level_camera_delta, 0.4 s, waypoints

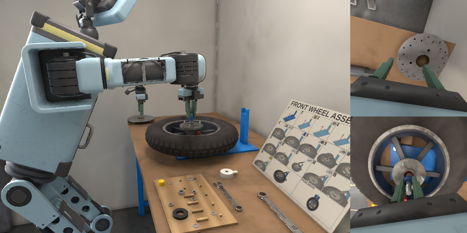R 67 276 1111, 0 100 0, 82 0 57, 19. L -226 364 1585, -3 100 5, -25 -6 97, 78. Base. Camera 449, 0 25 97, 100 2 0

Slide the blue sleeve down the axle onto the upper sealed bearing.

R500522500500500500481 L500500500 B500500500
